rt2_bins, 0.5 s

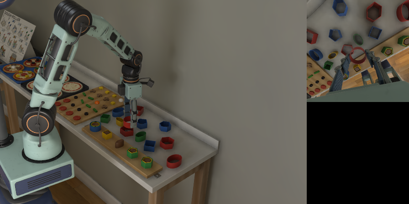R 423 44 104, 1 0 -100, -17 -99 -1, 56. Base. Camera -331 -1152 968, 52 71 -48, 82 -57 5

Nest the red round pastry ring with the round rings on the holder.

0 77 196 126 128 128 128 161 128 128 128
